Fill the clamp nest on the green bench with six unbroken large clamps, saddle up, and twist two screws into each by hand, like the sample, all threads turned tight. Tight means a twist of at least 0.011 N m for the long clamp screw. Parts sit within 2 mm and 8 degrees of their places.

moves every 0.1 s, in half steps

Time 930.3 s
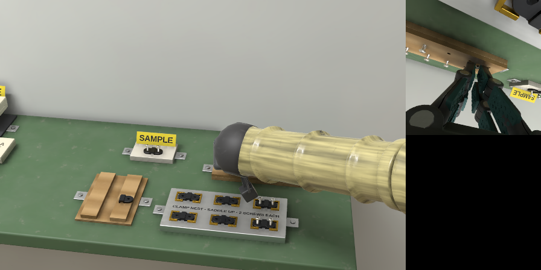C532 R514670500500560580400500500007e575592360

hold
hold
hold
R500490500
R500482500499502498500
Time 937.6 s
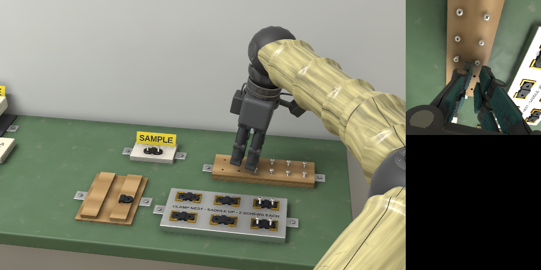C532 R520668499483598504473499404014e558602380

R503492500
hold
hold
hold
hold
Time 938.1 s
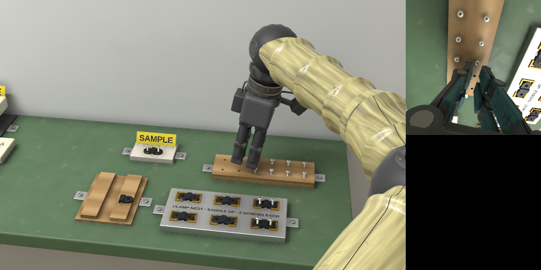C532 R521668499483598504473499404014e558601380

hold
hold
hold
hold
hold
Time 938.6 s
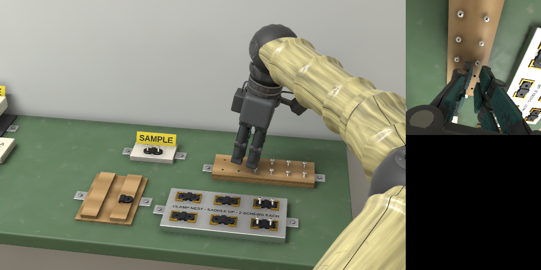C532 R521668499483598504473499404014e558601380

hold
hold
hold
hold
hold
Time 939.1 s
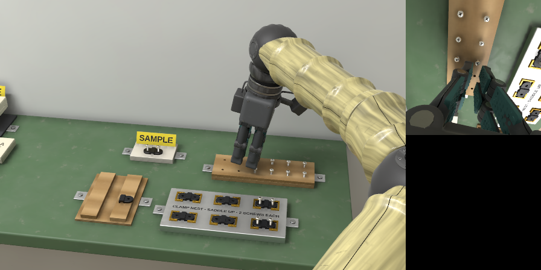C532 R521668499483598504473499404014e558601380

hold
hold
hold
hold
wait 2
R499508498502500499500
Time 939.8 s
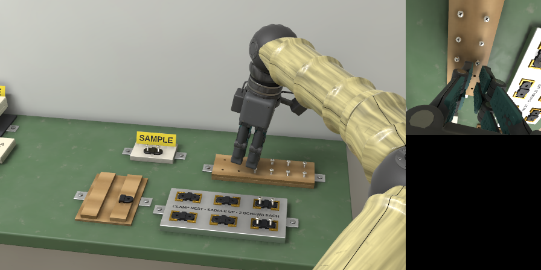C532 R521668499483598504473499404014e558601380

R499514498e506514498
R500516500e504518499
R500514500e501510502
Re500502500
hold
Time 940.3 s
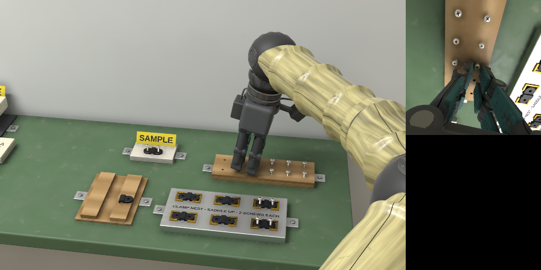C532 R521671499484599505473500404014e559604380

R500500500
R500500500500502500493
hold
R500500500500500500500
R500500500
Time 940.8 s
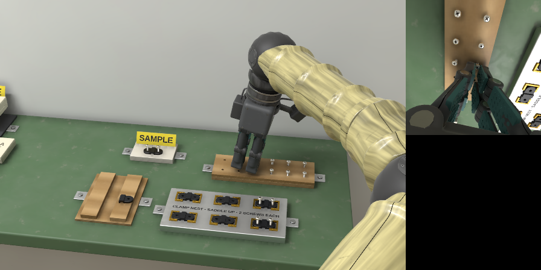C532 R521671499484599505472500404007e559603380

R500500500500500500497
R500500500500500500505
hold
hold
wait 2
R497490500
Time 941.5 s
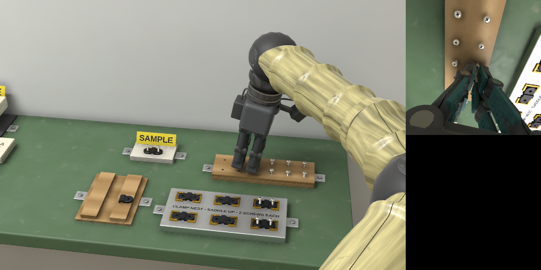C532 R521671499484599505472500404007e559604380

R497478500500498500500
R496468491500488500500
R492466479500474500500
R487472458500458500500e520488480
R482480439498444501500e530496470
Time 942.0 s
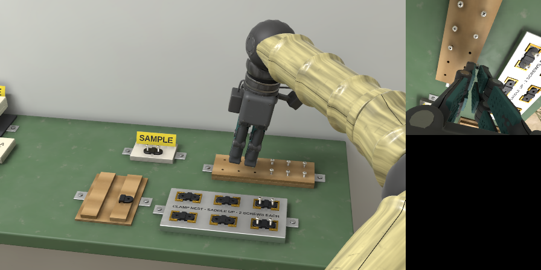C532 R519664493483599501496501400007e561600377

R478490422498432501500e537502466
R475498412498424501500e537498463
R474500407498420501500e536500464
R477498408498418501500e532502466
R480500415498420501500e528502470
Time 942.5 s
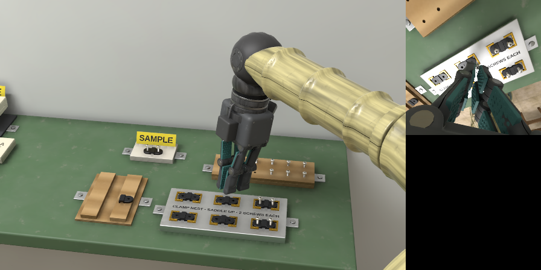C532 R513663470487599490562501422007e571599367

R483502426497424500500e519502479
R486502441497434500500e514504485
R490504453497442500500e512504486
R496508468498458501500
R497514482498476501500
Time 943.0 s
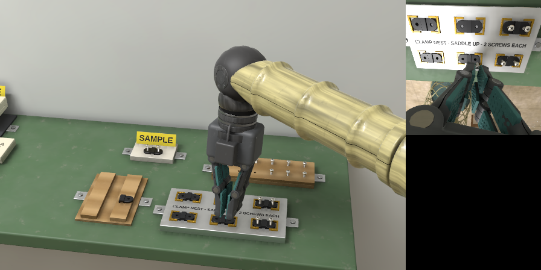C532 R511664457493599484592500462007e575600362

R497514492498490501500
R499510498
R500504500
R500502500
hold
hold
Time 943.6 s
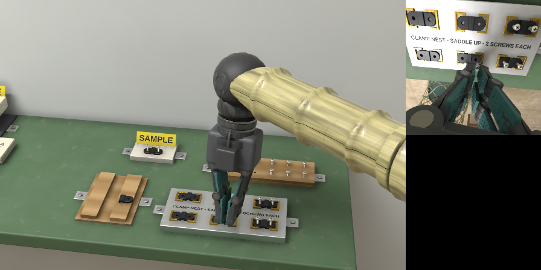C532 R510666456494598484593500464007e575601362

R497500502500500497500
R494502505
hold
R498502501
R502504499
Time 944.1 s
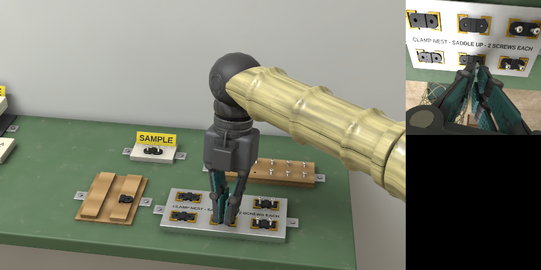C532 R510667457495599484593499464007e575601363

hold
R500504500
hold
hold
R497500500
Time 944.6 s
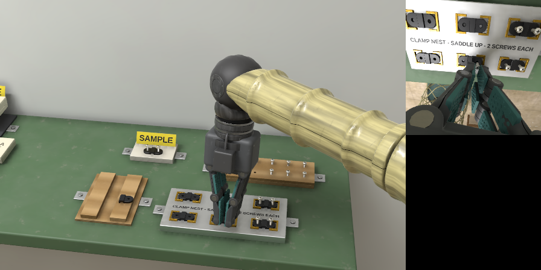C532 R510668457495599484593499464007e575601363

hold
hold
hold
R500502500
R500504500499498498500
R500506500
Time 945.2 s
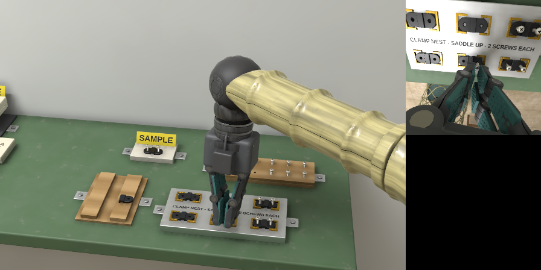C532 R510668457495599483594499465007e574601363

R500506500500500500500
hold
hold
hold
R492502503500544500507e507508492
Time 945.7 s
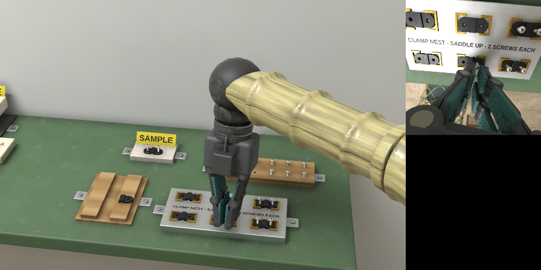C532 R510669457495599484594499465007e575601363

R488502507501586502500e511504487
R490502510501604502500e513498483
R489502513500606500500e511488482
R491502514500604500500e511488482
R493502515500602500500e510486483
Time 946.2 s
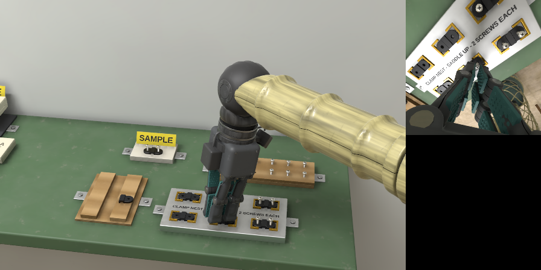C532 R507669460484599494532500405007e577600360

R499502516500600500500e508482484
R502502516500600500500e505478486
R502502513502600499500e502474489
R505502511502598499500e500472490
R508502511500596500500e497470492
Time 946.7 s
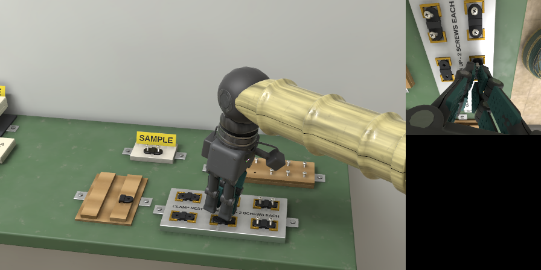C532 R508669463486599510444500417007e578594356

R510502510500596500500e493470498
R510500507500588500500e492470499
R509500506502572499500e491474501
R504500502500530500510
R493500498500468500505
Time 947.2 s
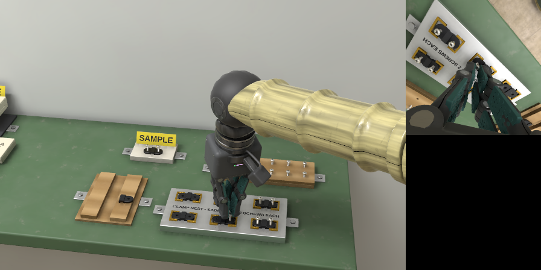C532 R510669465495598516405500468009e576587356

R488500494500422500500e509526499
R489500491500406500500e510534500
R490500490500404500500e506534505
R492498489500402500500e505534506
R492500486500400500500e501530509
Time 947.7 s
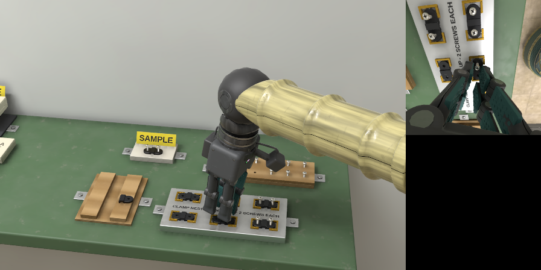C532 R507669463485599507458500409012e578595357

R495500486498400501500e497524512
R499498486498400501500e493520515
R501500484498398501500e493522515
R504500485500398500500e492518516
R508498487500396500500e492514513
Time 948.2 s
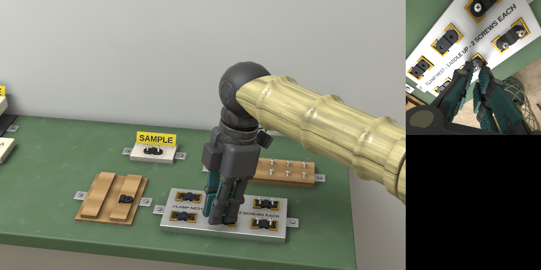C532 R508669459485599492548500412012e577601360

R507498490500410500500e491508514
R505500494500434500495e493504510
R500500500500496500500e498498501
R492500506500560500500e506494491
R490500510500596500500e509490486
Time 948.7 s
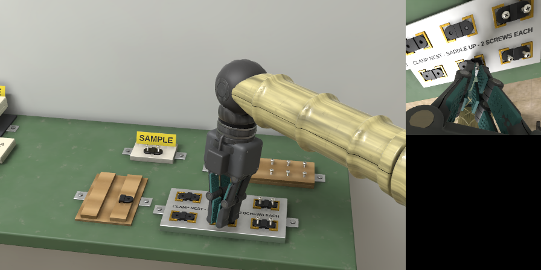C532 R508669458488599488569500427007e576602361

R492500513500604500500e510484483
R495500516500606500500e508482484
R497500517500604500500e507480485
R501500514500600500500e505478486
R502500513502598499500e503476488
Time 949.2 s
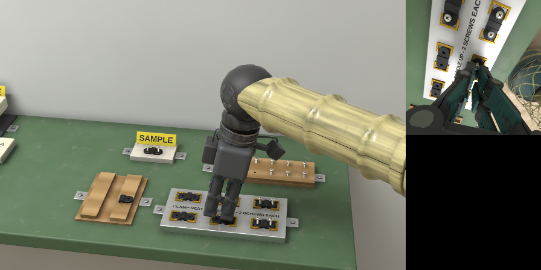C532 R507669462483599503481500402007e578597357

R505500514502598499500e500476493
R508500511500598500500e496472495
R510500510500596500500e493470498
R511500509500590500500e490468500
R509500506500576500500e490474503
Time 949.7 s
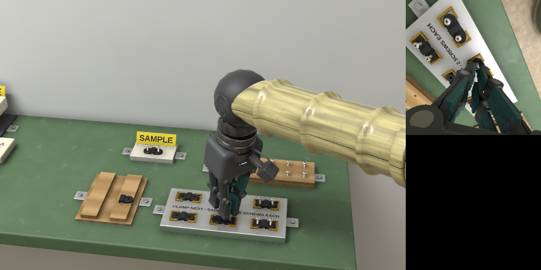C532 R509669465492598515412500452007e577589356

R504500502500540500505
R496500498500476500500
R491500494500426500500e509524499
R489500491500408500500e510534500
R487500489500404500500e508536504
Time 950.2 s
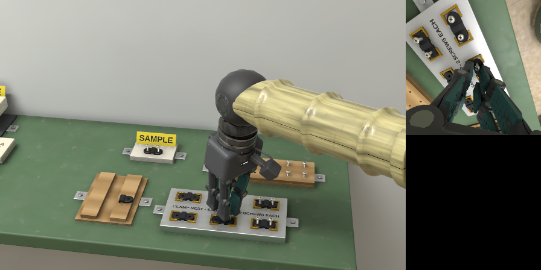C532 R508669464489599512427500432012e578591356

R489498488500402500500e505532506
R493500488500400500500e500528510
R497502485498400501500e497526512
R499500486498400501500e495524514
R501498484500400500500e495522514
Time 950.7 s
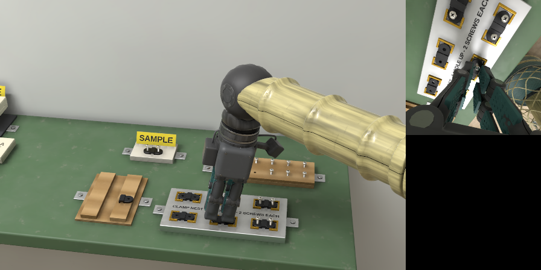C532 R507669460483599498510500400012e578599358

R501500484500396500500e492518516
R508500487500396500500e489512518
R509500491498410501500e491510514
R507498492498430501495e493506510
R500498497500488500500e500500500
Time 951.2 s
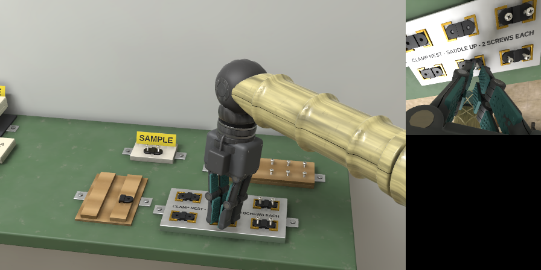C532 R509669457490598486581500441011e576602362

R494500505502554499500
R491500511502594499500e508486487
R491500514500604500500e509492486
R493500515500604500497e510486483
R498500514500602500500e508482484
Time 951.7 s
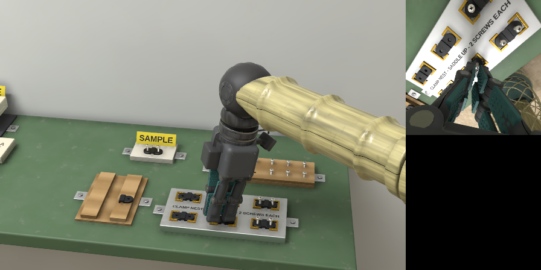C532 R507669460483599496520500402007e578599359

R499500516500602500500e505478486
R501500514500598500500e502474489
R505500514500598500500e500472490
R508500511502598499500e499470491
R510500510502598499500e495470496
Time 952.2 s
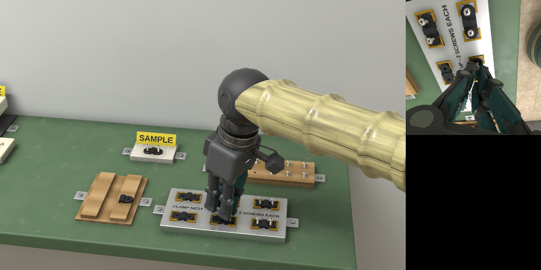C532 R508669464487599511434500424007e578592356

R511500509500592500500e492470499
R509500506500576500500e490474503
R507500502500546500506
R497500500500484500500
R489500495500430500500e509524499
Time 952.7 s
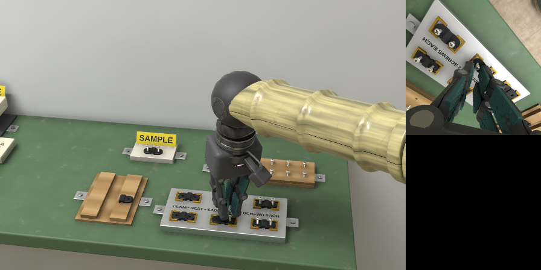C532 R510669465493599516408500462013e576587356

R487500492500406500500e512536499
R489500488500402500500e510536500
R491498487500402500500e505530504
R492500486500402500500e501530509
R495500486498400501500e498526511
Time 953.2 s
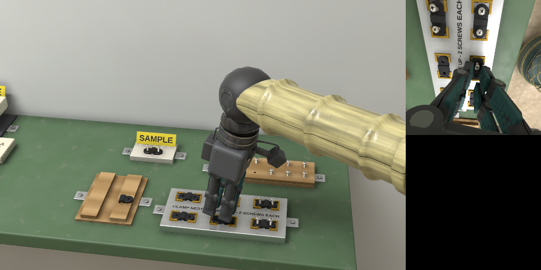C532 R507669462484599505472500404013e578596357

R499500486498400501500e495522514
R499498486500400500500e493520515
R502500486500396500500e492518516
R508500487500396500500e490514517
R509500489500408500500e491508514
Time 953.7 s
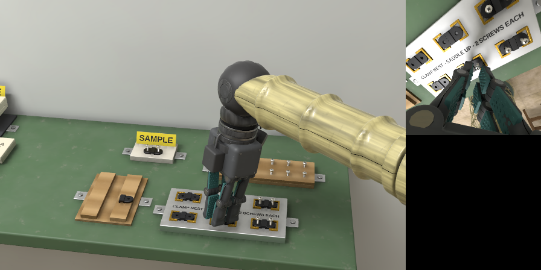C532 R508669458486599490561500421013e577601361

R507500490500426500500e493504510
R504498495500452500500e493502510
hold
R500500500500496500500
hold
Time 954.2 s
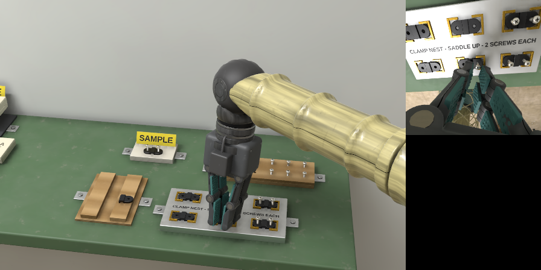C532 R509669457491599485586500449013e576602362

R500500500500500500494
R495500504499528498500
R490500507499570498500e506494491
R490500510500596500500e511496485
R492500513501604502500e513492481
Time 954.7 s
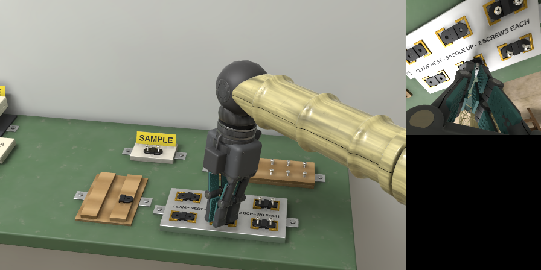C532 R508669458486599490557499418007e576601361

R493500515500604500500e510486483
R496500515500604500500e508482484
R499500516502602499500e505478486
R503500515502600499500e503474488
R505500514500598500500e500472490
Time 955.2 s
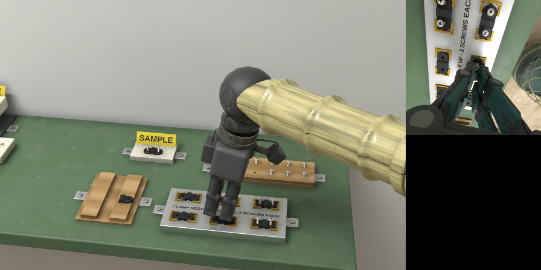C532 R507669462484599506467500406007e578596357

R507500512500598500500e499470491
R509500509500596500500e495472496
R511500509500592500500e492468499
R510500507500578500500e490472503
R507500502500550500505e492482503
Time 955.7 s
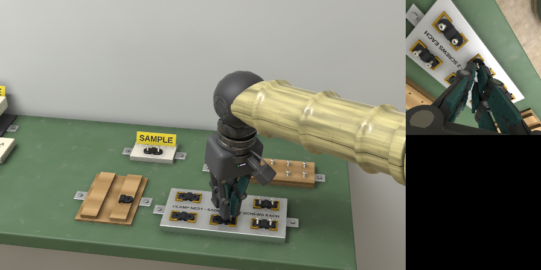C532 R510669465493598516407500462007e576588356

R497500500500490500500
R489500495500434500500e507524500
R487498492500408500500e512536499
R489500488500402500500e510536500
R490498490500402500500e505530504
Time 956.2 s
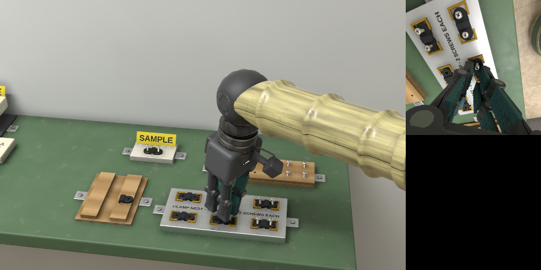C532 R508669464487599511438500422012e578593356

R492500486500402500500e501530509
R494500485500400500500e500528510
R498502484500398500500e497524512
R501500487498400501500e493520515
R502500486498400501500e492518516
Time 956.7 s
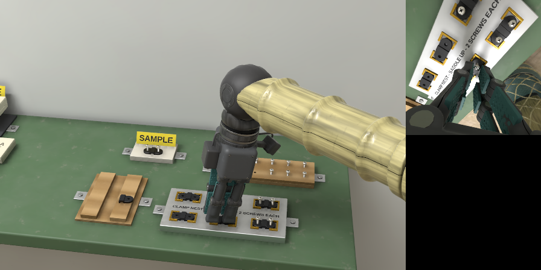C532 R507670460483599496525500403012e578600359

R507498485500396500500e490514517
R509500489500406500500e491510514
R507500492500424500500e493506510
R503500498500472500495e496502505
R495498504500542500500
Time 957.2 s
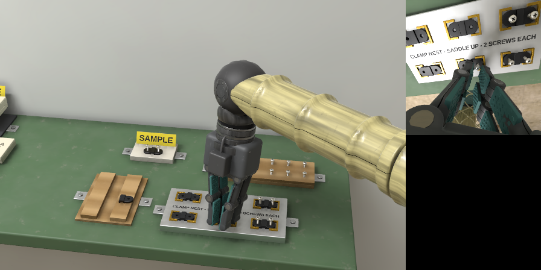C532 R509670457490599486581500441009e576602362

R490498510500590500500e508488487
R491498514500604500500e509490486
R493502515500604500500e508488487
R496500515500604500500e508482484
R499498516500602500500e505478486
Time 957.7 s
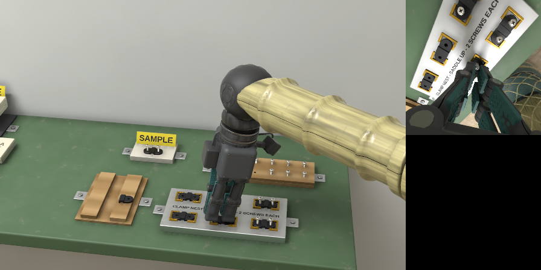C532 R507669461483598499504500400007e578598358

R502500513500598500500e503476488
R504502512502596499500e500472490
R507498512502596499500e496472495
R510498510500596500500e493470498
R511500509500596500500e490468500
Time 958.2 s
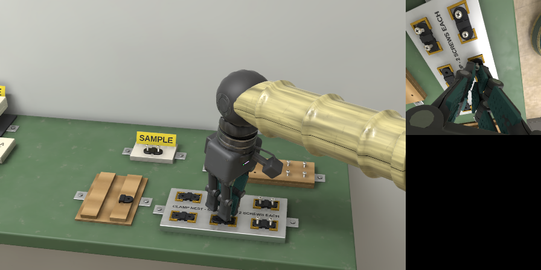C532 R509670464489598513425500434007e578591356

R509500506500582500500e490472503
R507498502500556500505e492480503
R500500500500496500500
R490500497500438500500e507522500
R487500492500408500500e510536500
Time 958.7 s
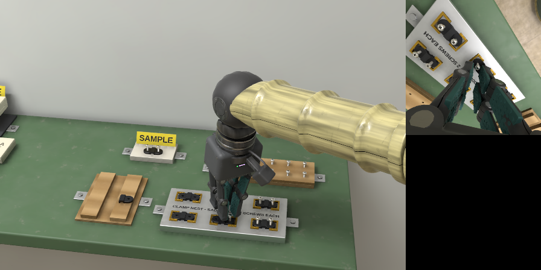C532 R509669465492598515413500450012e577589356

R487500489500402500500e510536500
R490498490500404500500e507532502
R493500488498404501500e501528509
R495500486498402501500e498526511
R497500485500402500500e497524512
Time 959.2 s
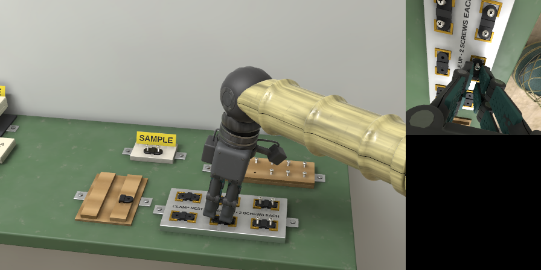C532 R507670462483599502485500401012e578597358

R499498486500400500500e495524514
R503500483500400500500e493520515
R503500488500414500500e492512513
R504500492500434500500e493504510
R502500496500462500500e496502505
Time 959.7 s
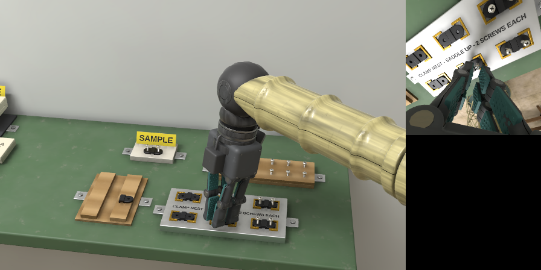C532 R508669458486599490561500421012e576601361

R500500497500484500500
hold
hold
R498500504500526500500
R495500506500548500488e504496495
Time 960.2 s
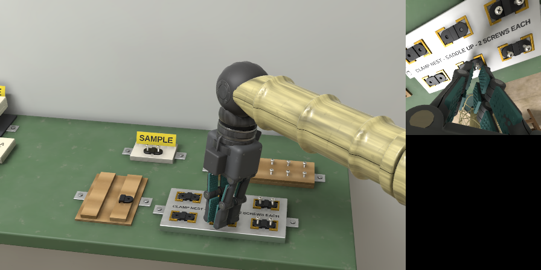C532 R508670458486599490561500421012e576601361

R498498504500536500500
hold
R500500500500502500500
R498500501500506500500
R496500505500532500500
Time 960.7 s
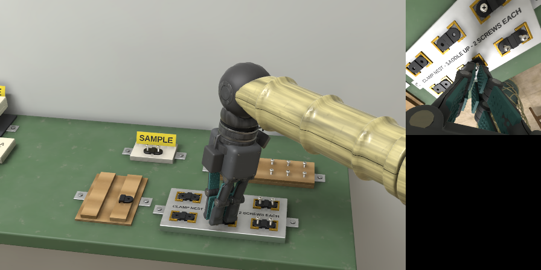C532 R507670459485599492546500411006e577600360

R496500508500558500500e504492492
R497500510500572500500e506490488
R498500511500576500500e505486489
R499500513500576500500e503482490
R501500512500574500500e503482490
